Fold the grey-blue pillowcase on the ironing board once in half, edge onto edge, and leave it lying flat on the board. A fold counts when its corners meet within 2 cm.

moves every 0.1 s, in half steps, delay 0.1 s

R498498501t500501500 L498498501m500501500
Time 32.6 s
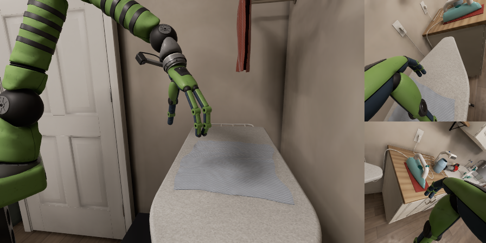C513 R415520286500600500557500418118t515472641i523610644m506610644e310434324 L499536395500600500443500582118t515527641i523390644m506390644e409432441

R506502510502498499500t500506502i500494500m500494500 L500500512500498500500t500495502i500506500m500506500
R519510528503494498500t500511502i500488500m500488500 L505504527500494500500t500489502i500512500m500512500
R538520552504490495500t500511504i500488500m500488500 L509508550501488502500t500489502i500512500m500512500
R557530573508484493500t500512501i500488500m500488500 L514512571501482502500t500492503i500512500m500512500
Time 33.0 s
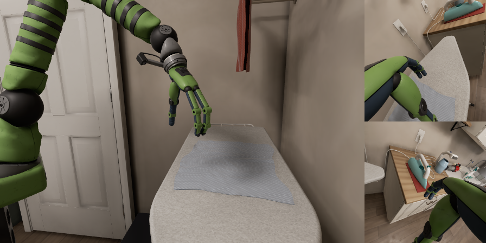C513 R417521288500600501558501419106t515481643i523601644m506602644e311434324 L500536397500600500442500582106t515520643i523399644m506399644e410432441

R571536588509480492500t500510500i500488500m500488500 L520516588501478502500t500490500i500512500m500512500
R579542597511478491500t500505498i500488500m500488500 L523518598501476502500i500512500m500512500
R582542602511478491500t500504499i500488500m500488500 L524518602504474502500t500495498i500512500m500512500
R586544605511478491500t500506501i500488500m500488500 L523518605504474502500t500495500i500512500m500512500
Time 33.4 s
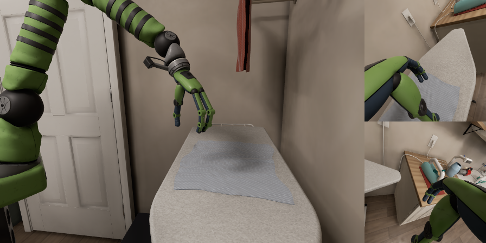C513 R427526299503600505565502424082t515492644i523588644m506588644e318437326 L503539408499600500434499575082t515509645i523412644m506412644e410432442

R587544607511478491500t500508499i500488500m500488500 L524518607504472502500t500493499i500512500m500512500
R586544605513476490500t500508499i500488500m500488500 L523520605501472502500t500491499i500512500m500512500
R586544605513476490500t500506500i500488500m500488500 L524522607502472503500t500493500i500512500m500512500
R586544605513476490500t500510501i500488500m500488500 L524522607502472503500t500491501i500512500m500512500
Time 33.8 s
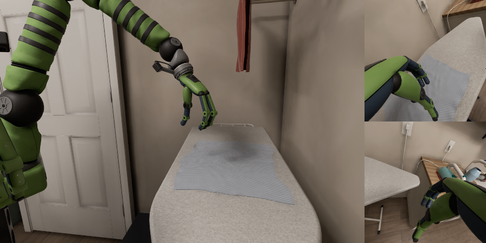C513 R443534318507599513575503434059t515498644i523571644m506571644e328441328 L508543426497600501423497563059t515503644i523429644m506429644e412433442

R584546606513476490500t500512502i500495500m500495500 L525522604504472502500t500488502i500505500m500505500
R586544605513476490500t500512501i500496500m500496500 L526522606503472501500t499488501i500504500m500504500
R586544605513476490500t500512501m500498500 L523524605503472501500t500488501
R586544605513476490500t500511500 L524526607504472502500t500488500
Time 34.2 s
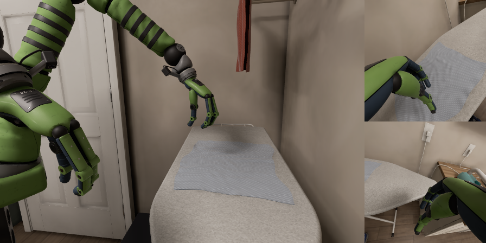C513 R457541335509598520583504445036t515511646i523562644m506563644e340449329 L512547443495600502414494551036t515489646i523438644m506438644e417435443

R587544607513478490500t500508501i499494498m500496499e579576507 L523528605502474503500t500496501i500504499m500502499
R586544605511480491500t500501500i500500499m500499500e579582516 L525528604502478503500t500487501i499509497m500505498
R587544607509482492500t500504500i500498499m500499499e580588525 L523530605501480502500t500498500i500501500m500501500
R586544605508484493500t499501499i501503501m500502500 L523532605503482501500i500496501m500498501
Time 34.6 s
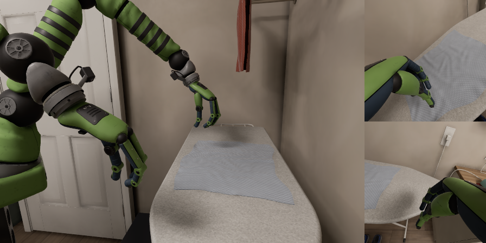C513 R472548352510596527589503455025t515520647i523559643m506560643e352460331 L516551459492600502408492539018t515477647i523445642m506442643e424439444

R587544607508486493500 L523532605503482501500
R585544603508486493500t500499500i500502501 L523534605503484501500
R578540596508488493500 L522530596503484501500
R565534582506488494500 L519528582500486500500
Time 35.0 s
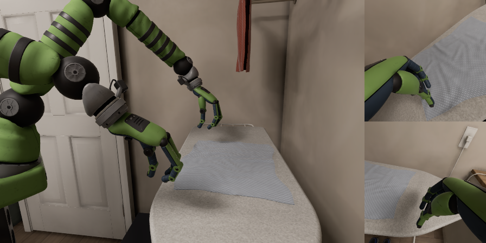C513 R484555367511594531593502462024t515522647i523561644m506561643e364475337 L520556474491600502405491531025t515479647i523439644m506439644e432445446

R551526565507490496500 L515520563500490500500
R539520549 L508516549500492500500
R524512532503496498500 L505508532
L501504518
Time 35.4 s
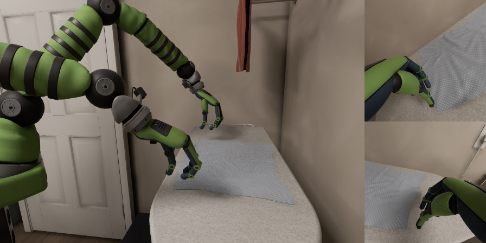C513 R494560378510593535595502468025t515521647i523561644m506561643e371488343 L523560485491600502404491525025t515479647i523439644m506439644e438451449

R502502508
R499498503
hold
hold
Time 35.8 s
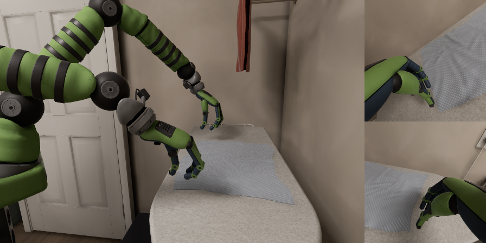C513 R496561380511593536595501468025t515521647i523561644m506561643e373492345 L523561487491600502403491523025t515479647i523439644m506439644e439452450

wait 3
R496496500 L496494500
R494494501
hold
R496496500
hold
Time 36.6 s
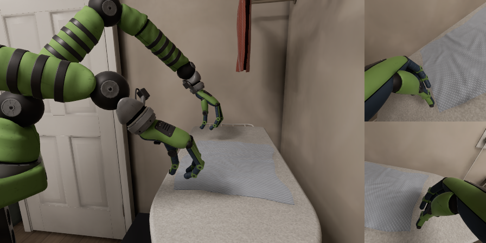C513 R496560381511593536595501468025t515521647i523561644m506561643e373491345 L523561487491600502403491523025t515479647i523439644m506439644e439451450

hold
R498502504 L496502500
R503514521 L492514498
R509528539 L488530496502498499500
R514542555499498498500 L487544494
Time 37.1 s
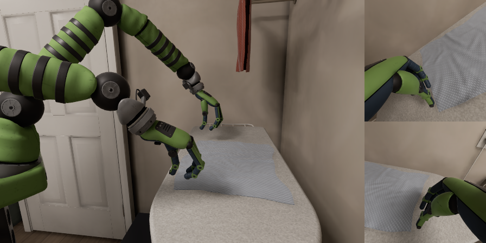C513 R496561381511593536595501468025t515521647i523561644m506561643e373492345 L523561487491600502403491523025t515479647i523439644m506439644e439452450

R513548557 L486550492
R511546549 L487546494500498500500
R508540542 L488536496
R506530526 L491520496
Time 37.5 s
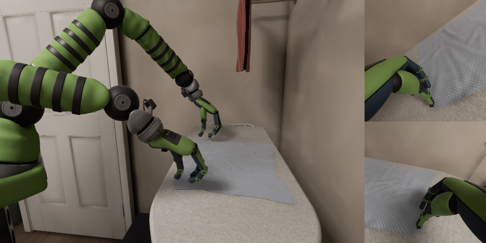C513 R499569390511593535595501469025t515521647i523561644m506561643e376499352 L521570486491600502403491522025t515479647i523439644m506439644e440453451

R501524518 L493510497
R501514509 L495506499
L496506500
R498504504 L498506501
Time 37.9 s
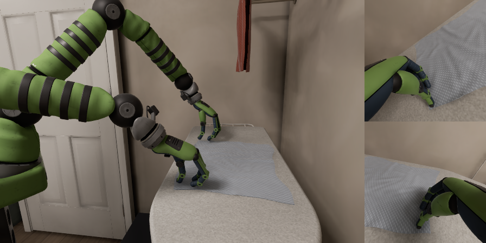C513 R500573393511593535595501469025t515521647i523561644m506561643e377504356 L521572486491600502403491522025t515479647i523439644m506439644e441454451

R497504502 L498506501
R497506502 L497506499
R497506502 L496506500
R498506504 L496506500
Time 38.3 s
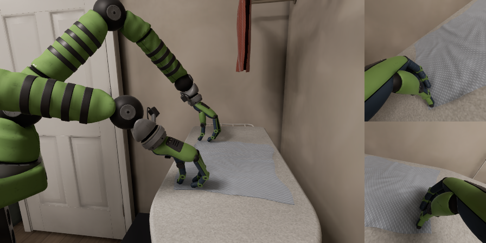C513 R500574393511593536595501469025t515521647i523561644m506561643e377505356 L521573486491600502403491522025t515479647i523439644m506439644e441455451

Rm500500501 L496506500
hold
hold
hold
Rm500502502
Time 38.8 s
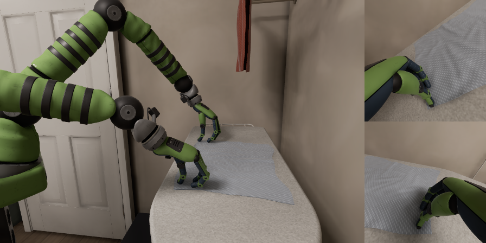C513 R500574393511593535595500469025t515520647i523561644m506560643e377506357 L520574486491600502403491522025t515479647i523439644m506439644e442455452

R495506503
L497502499
Rt499501500m500503502
L497504499
hold
Rm501504503
Rt500501500 Li501500501m501500500
hold
Li501499501
Rm500505503
Rt500504500i500496500m500499502 Lt500497500i500503500m499503500
R497506502503498501500t500505500i500495500m500496501 L497502499t500495500i500505500m499505500
Rt500505500i500495500m500495500 L499504498499500503500
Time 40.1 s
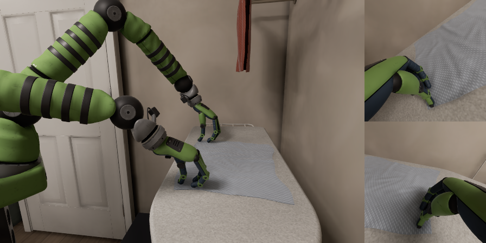C513 R500574393512593535595500469021t515523647i523559644m506559644e377506357 L521574486491600502403491522023t515479647i524441644m506441644e442455452

R497506502t500505500i500495500m500495500 L499502498500500504500t500495500i500505500m500505500
R497506502t500505500i500495500m499495500 L499502498t500495500i499505500m500505500
R498506501i500495500m500496501 L500504500500500504500t500495500i500505500m500505500
Rt500504500i500494500m500496501 L502504499500500504500t500495500i500505500m500505500
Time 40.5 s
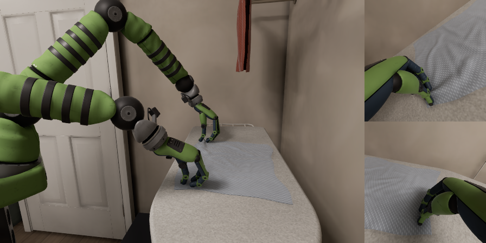C513 R501574393512593536595500470011t515528647i523553644m506554643e377507357 L521574486490599502403490522014t515476646i523446644m506446644e443456451

R498506501500500500500t500504500i500494500m500496501 L502502499501500506500t500495500i500505500m500505500
Rt500503499i500494499m500495500 L502502499i500505500m500505500
R497508502499500498500t500503499i500494500m500495500 L502504499503500505500t500495500i500505500m500505500
R496506500t500503499i500495500m500495500 L502504499501500506500t500495500i500506500m500505500
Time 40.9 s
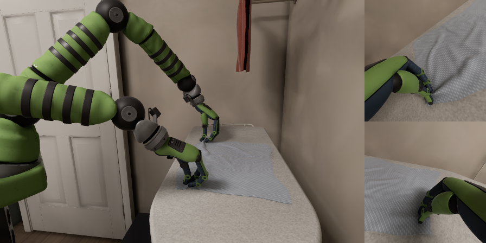C513 R501574393512592536595500470000t515532646i523545644m507549643e377508357 L522574486487599503403487522006t514474646i524452644m506453644e444456450

R496506500t500505500i500496500m500496501 L502504499501500506500t501500500i499506500m500505500
R497506499499500498500t500505499m499495500 L502504499501502506500t501496500i499503499m500501499
R498508501i499497499m499495500 L502504499501502506500t501492500i498503498m500501499
Rm500495500 L500504500501500506500t501489499i498504497m500502498
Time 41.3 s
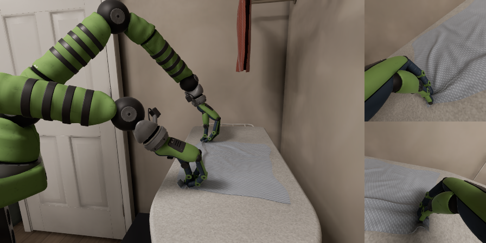C513 R502574393513592536595498470000t515533646i524543645m507546644e377507357 L522574485484599503404484522001t515473646i523457644m506458644e445457449

Rt500502500i499496498m500499499 Lt501489500i499504498m500502499
Rt500506500i498494498m500498499 L500502500502500503500
Rt500510499i497493497m499497498
hold
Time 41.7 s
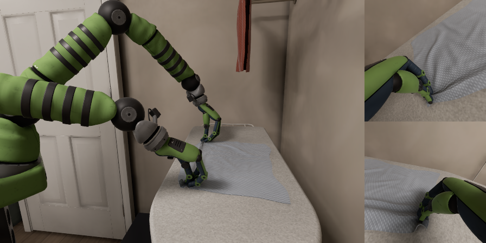C513 R502574393514592536595498470000t515533646i524542645m506544643e377508357 L522575485481598504404481521000t515472646i523457643m506458643e446458448

hold
R496506500499500498500m500497499 L499500498499500498500
R496498505497500495500 L498492497498500497500
R497486507495500491500 L499480494499500494500
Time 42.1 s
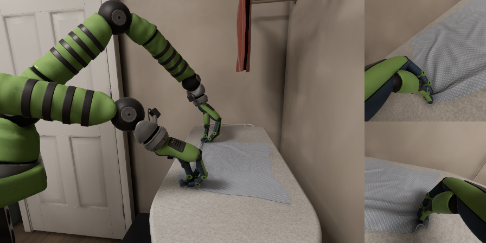C513 R502574393514592536595497470000t514534646i523541644m506545643e377507357 L522575485481598505404480522000t515472646i523457643m506458643e447458448

R500470507495500491500 L499466494498500492500
R501456506498500492500 L500452493498500492500
R502450503499500494500t501507500i499495498m500498499 L500448496498500492500
R501454502499500494500t501504500i499497498 L500454496499500494500
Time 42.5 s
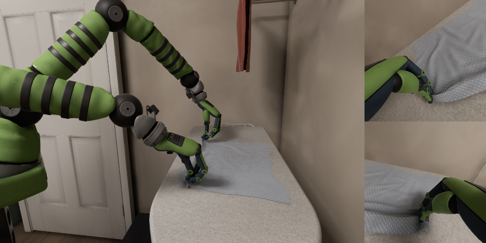C513 R503571394518593533595493470000t514534646i523541644m506545644e376503358 L523571484484599504404483522000t515471646i523457644m506457643e444456448

R498468501 L499468498
hold
hold
L498494501
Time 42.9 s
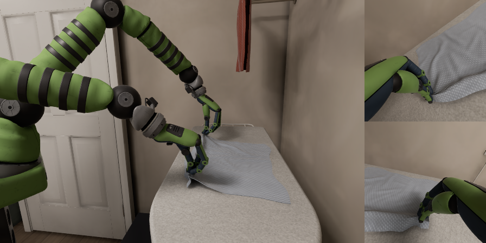C513 R503565394520592533595490470000t514534646i523542644m506545644e376500358 L523565484486599503403486522000t515471646i523457644m506457643e441453448

hold
hold
hold
R491476493 L493476497499500498500
R486452488501500502500 L489452490
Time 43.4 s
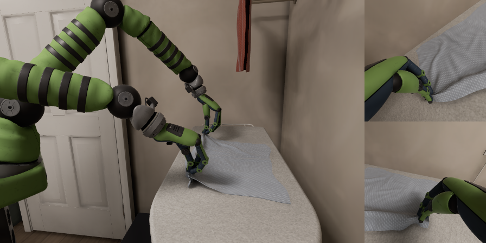C513 R503565394520592533595490470000t514534646i523542644m506545644e376500358 L523565484486599503403486522000t515471647i523457644m506457643e441453448

R478420478 L484420484500500496500
R473398474500502504500 L481398479
R469382472501502506500 L478382478500500496500
R467374473 L475374478
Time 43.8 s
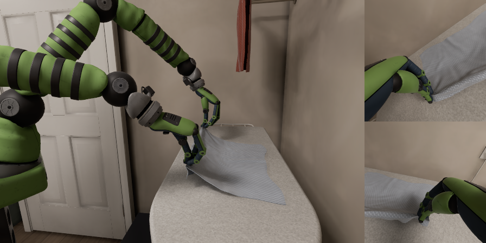C513 R501556391519592533595491470000t514534646i523542644m506545644e374492355 L522556482488599503403488522000t515471647i523457644m506457643e435447446

R466372474500500504500 L472372480
R465370477 L470370481499500498500
R464368479 L468370482
R464368482499500498500 L467368484499500498500
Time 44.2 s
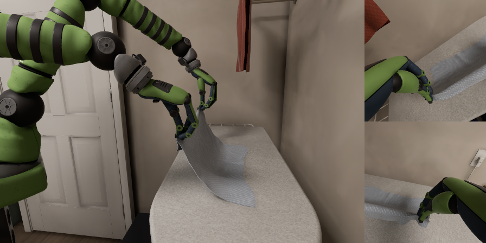C513 R496536387517593534595494469000t514534646i523542644m506545644e369481351 L518536478489599503403489522000t515471647i523457644m506457643e423439445

R465368484 L467368484
R467372484499500494500 L470370485
R481384483497500490500e478464490 L483384480
R498408480496500486500e485478490 L503408475
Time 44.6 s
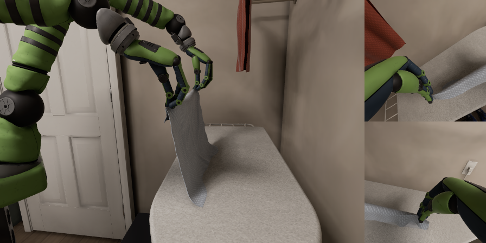C513 R492516384518593533595493469000t514534646i523542644m506545644e363471349 L514516476490600502403490522000t515471647i523457644m506457643e411434445

R524468478493500481500 L531466474
R549528480494500478500 L557526478
R564574483494500478500 L575572481
R571596486494500478500 L583592483
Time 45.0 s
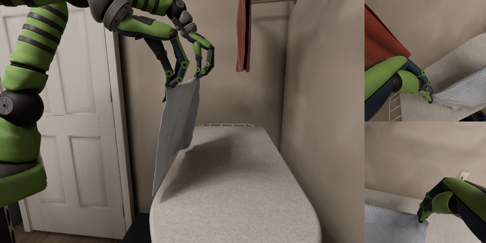C513 R493506381525592531594485469000t514534646i523542644m506545644e362469348 L516506472490599502403490522000t515471647i523457644m506457643e412433445

R569600487492500475500 L583596483
R568602490489500469500 L586594484
R568602490487500463500 L588592483
R567602488488500461500i499496498 L588588483
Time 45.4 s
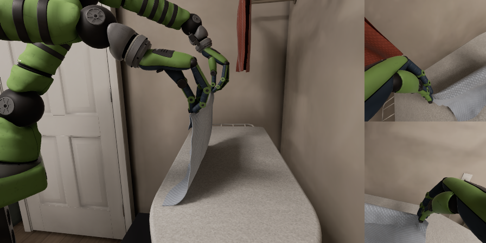C513 R507523378538589527591470470000t514534646i523542644m506545644e368479350 L531522469490599502403489522000t515471647i523457644m506457643e427440443

R555586491488498465500t501506500i499495498 L574574484
R541566494491498473500t501507500 L556558488
R527550495493498476500t501506500 L539544491
R523542496495500480500t501504499i499496498 L533538492
